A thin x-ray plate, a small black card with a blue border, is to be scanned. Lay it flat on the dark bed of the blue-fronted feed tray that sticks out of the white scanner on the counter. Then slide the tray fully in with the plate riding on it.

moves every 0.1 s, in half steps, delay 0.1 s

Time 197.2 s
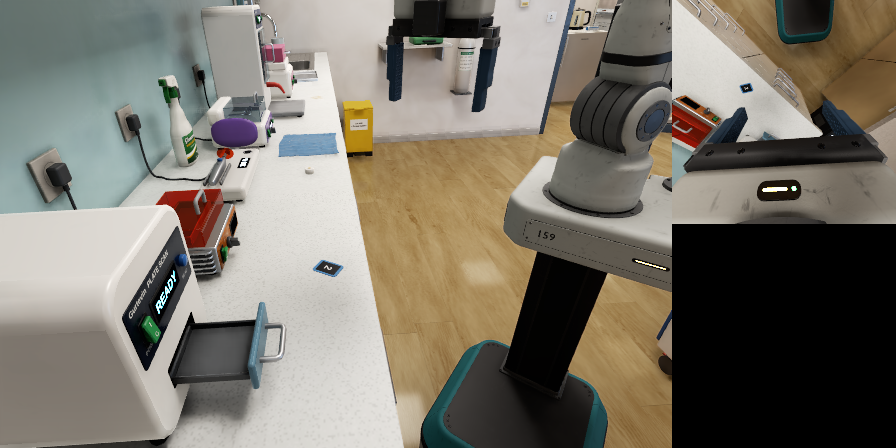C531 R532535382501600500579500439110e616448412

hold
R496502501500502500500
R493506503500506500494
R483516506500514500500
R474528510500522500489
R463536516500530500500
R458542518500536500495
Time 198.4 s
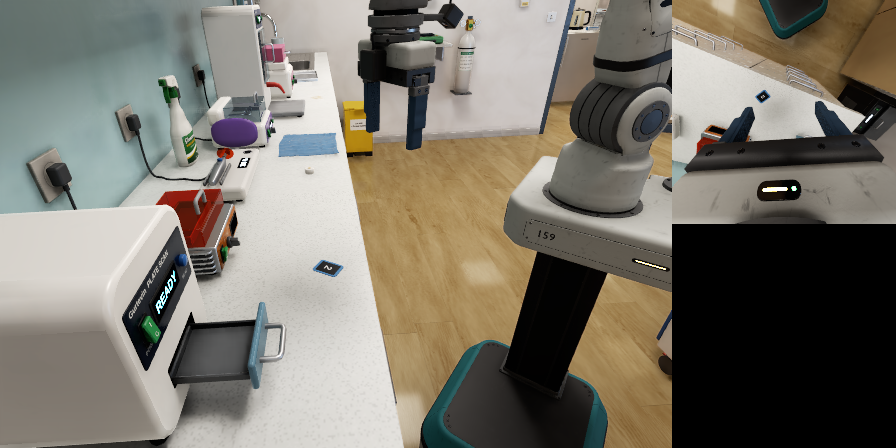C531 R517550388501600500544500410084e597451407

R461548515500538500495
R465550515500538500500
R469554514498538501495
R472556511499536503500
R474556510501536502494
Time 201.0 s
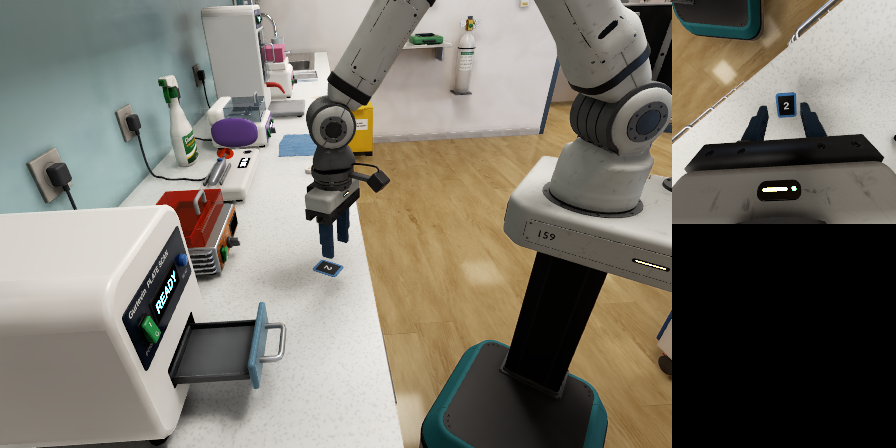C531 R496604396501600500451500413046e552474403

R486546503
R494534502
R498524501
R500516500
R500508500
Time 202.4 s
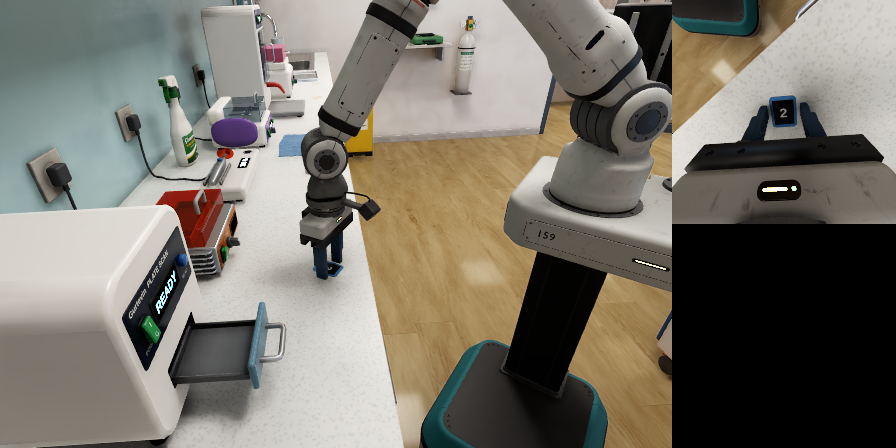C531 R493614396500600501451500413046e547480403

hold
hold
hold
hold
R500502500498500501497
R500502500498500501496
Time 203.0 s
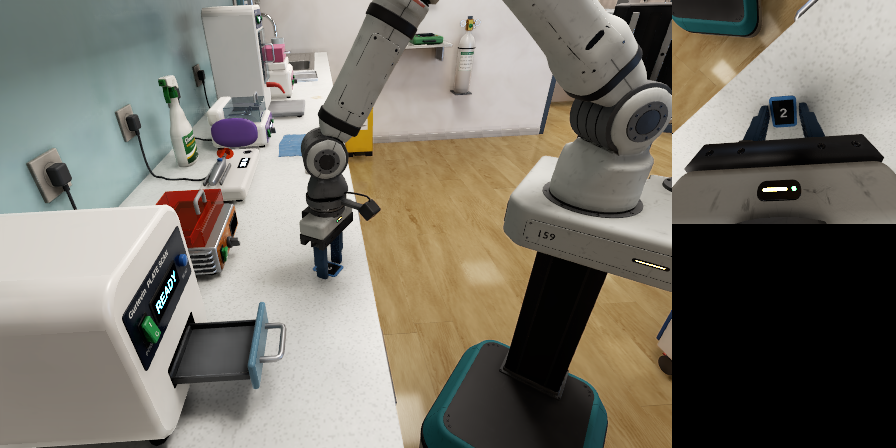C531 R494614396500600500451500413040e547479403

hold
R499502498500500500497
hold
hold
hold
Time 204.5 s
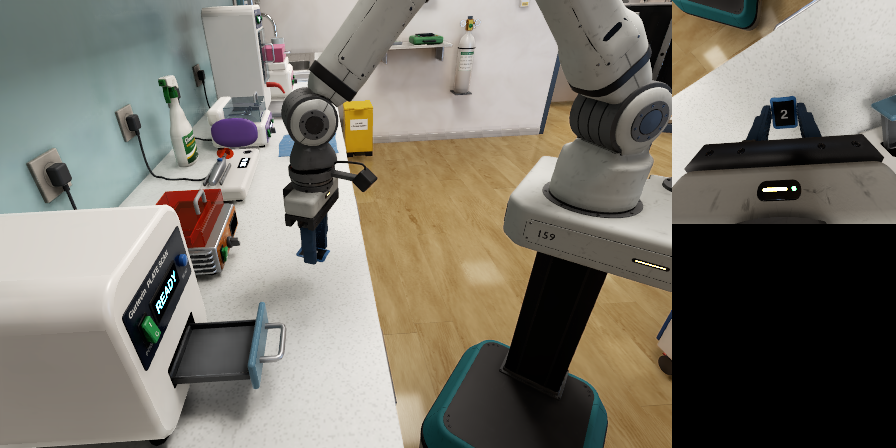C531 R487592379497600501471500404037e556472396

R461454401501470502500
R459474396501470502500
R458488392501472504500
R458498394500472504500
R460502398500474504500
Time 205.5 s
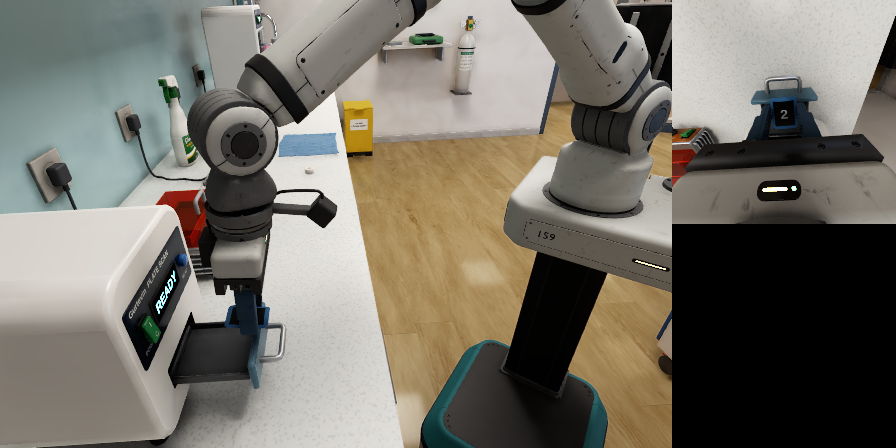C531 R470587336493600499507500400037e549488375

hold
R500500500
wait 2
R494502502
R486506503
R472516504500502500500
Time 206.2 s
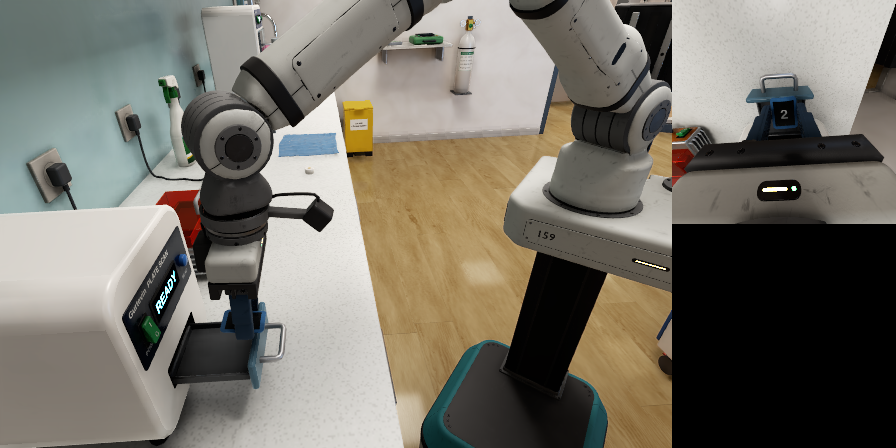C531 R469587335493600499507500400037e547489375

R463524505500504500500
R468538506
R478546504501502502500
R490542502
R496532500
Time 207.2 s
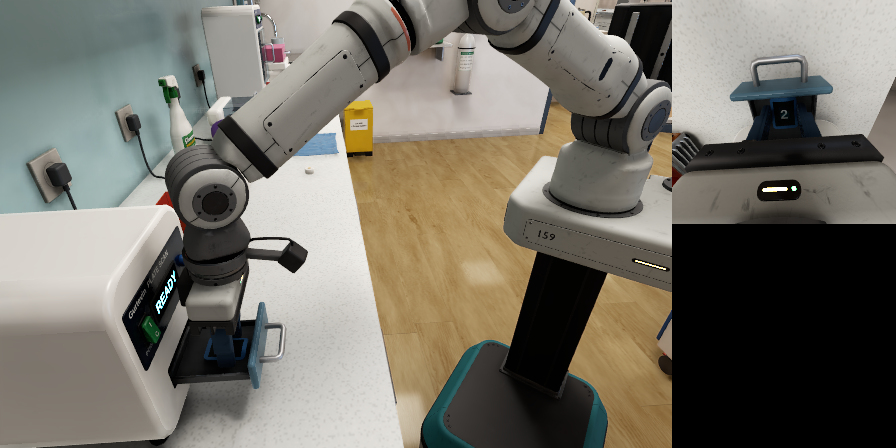C531 R462600336493600500505500400039e541500373

hold
hold
R500496504
R500486504501500502496
R501466502500500504500
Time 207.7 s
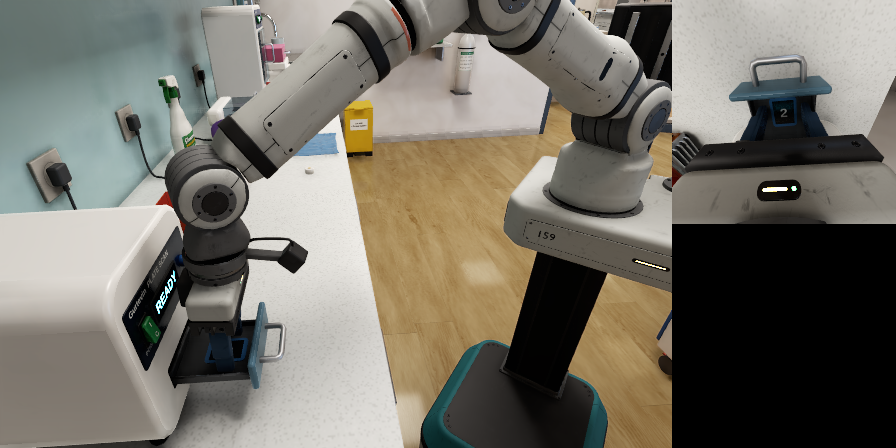C531 R462599336492600500505500400048e541499374

R508450499499500509485
R528446500500500511500
R550452503499500515488
R576470504499500515500
R589490503499500515492
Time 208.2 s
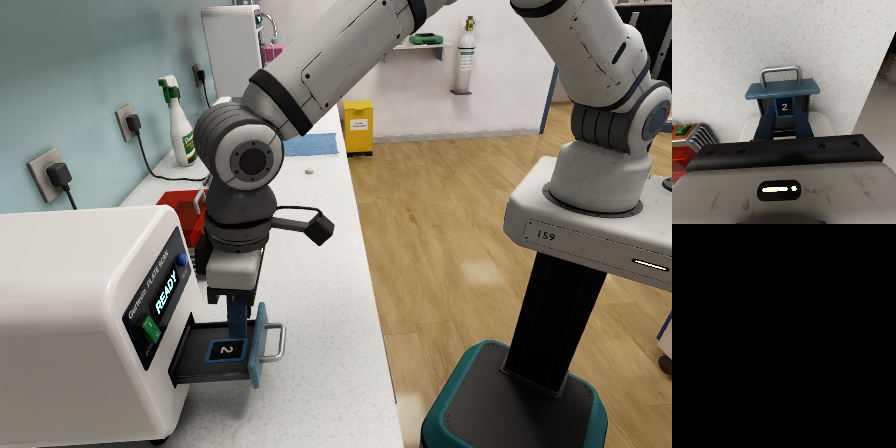C531 R471588337482598499505500400023e552483376

R584520503500500513500
R565542501500500511500
R535556502
R511554500
R498542501
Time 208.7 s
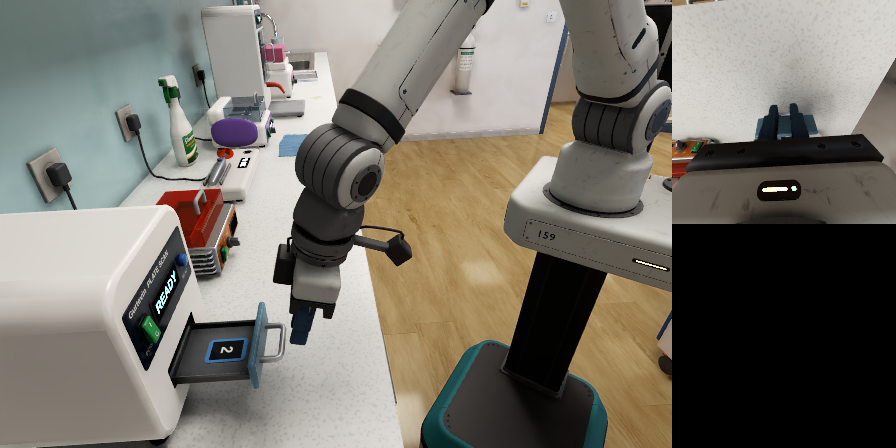C531 R484597337474597499505500400016e558478375

R497526499500500500500
R498512501
hold
hold
hold
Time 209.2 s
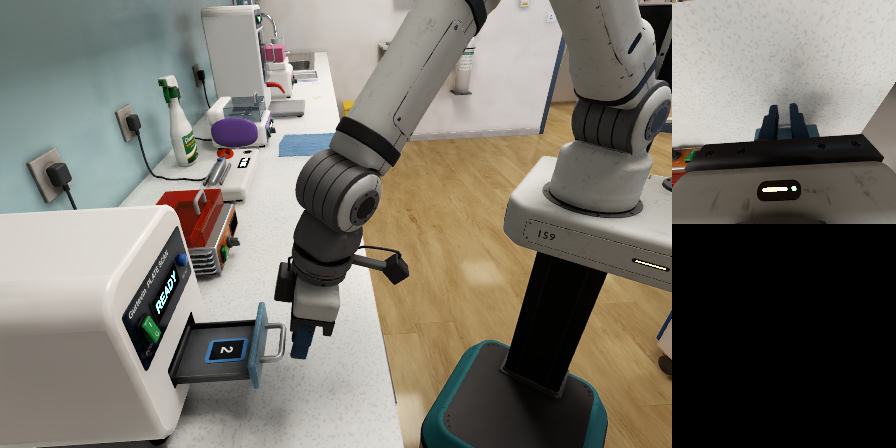C531 R484601337474597499505500400016e557480374

R496498500
R487498500
R478500500
R474500499
R465500498
R455500500
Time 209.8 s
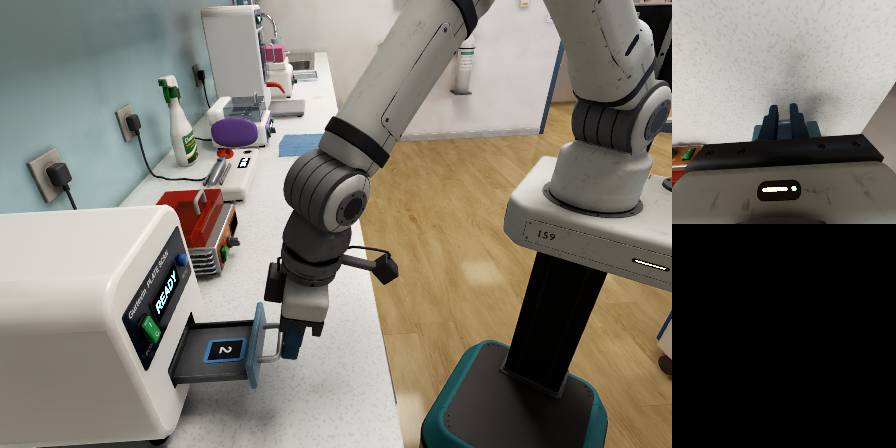C531 R480601337474597499505500400016e555482374

R448500498
R446500499
R445498497
R446498499
R454498498
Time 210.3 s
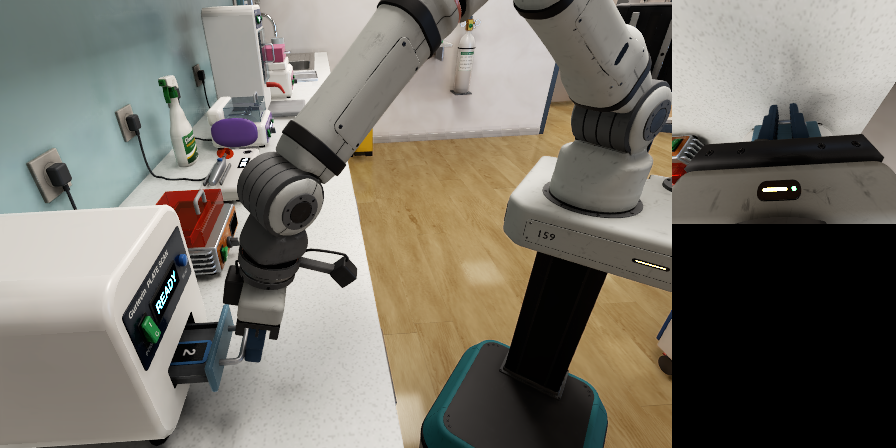C531 R468601336475597499505500400016e548489373

R463498499
R474498499
R478498500
R483500500
R485500499
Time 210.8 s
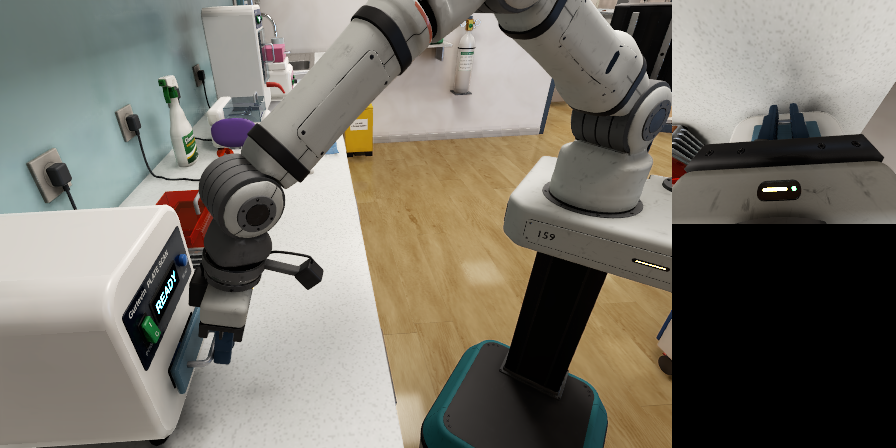C531 R459601336475597499505500400016e544495373

hold
R487500500
hold
hold
R496498500499500503503
R509494501499500503512
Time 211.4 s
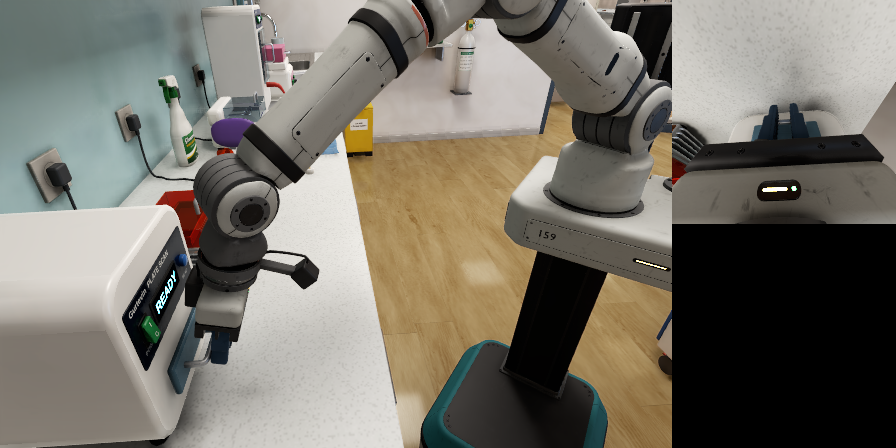C531 R459601336475597499505500400016e543496373

R530486501
R556474502501500502534
R567450503
R567428503500500500540
R556408502500500500540
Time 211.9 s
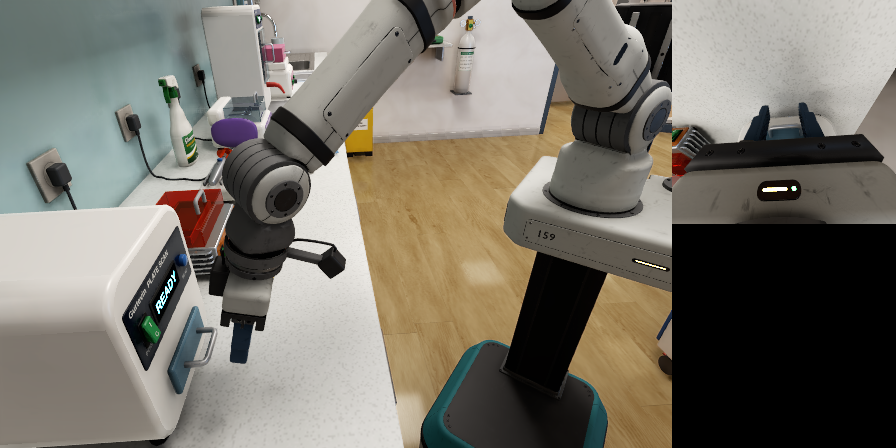C531 R469594336474596499505500400051e553482375

R546402502500500500540
R535412502502500499540
R528430500501500497537
R520452501
R511470500
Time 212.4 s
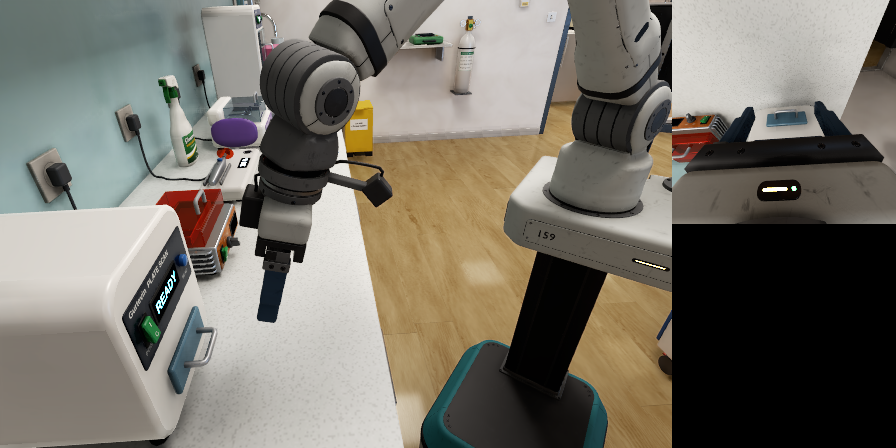C531 R479573337474597499505500400096e565471380

R504486500500500500500
hold
hold
hold
hold
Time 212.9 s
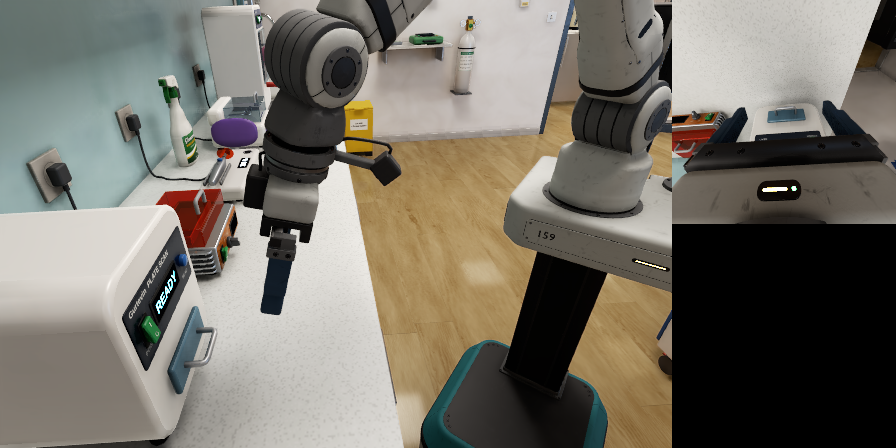C531 R480570337474597499505500400110e566470380

hold
hold
R501498502
hold
hold
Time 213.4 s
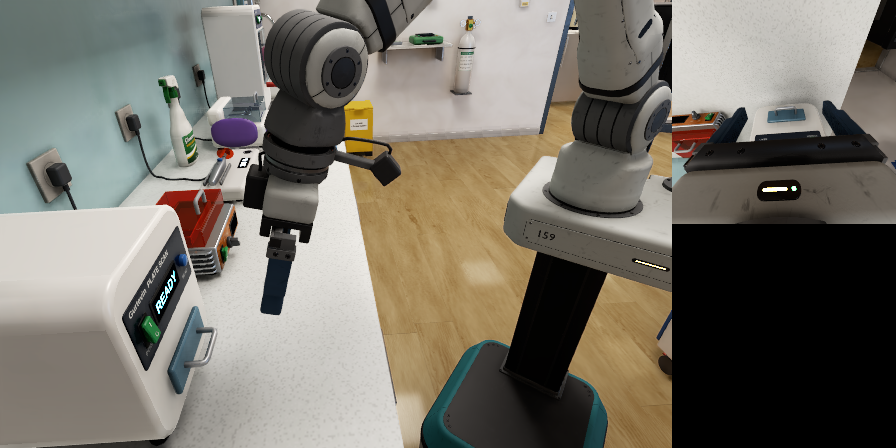C531 R480570337474597499505500400110e566470380

R500500500
done
